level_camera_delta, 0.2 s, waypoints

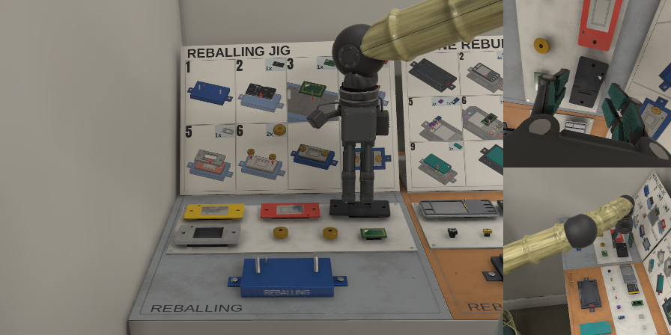R 165 431 974, 1 100 0, 16 0 99, 68. Camera 487, -2 37 93, 100 4 0

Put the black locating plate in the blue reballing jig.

R500503500501500500500
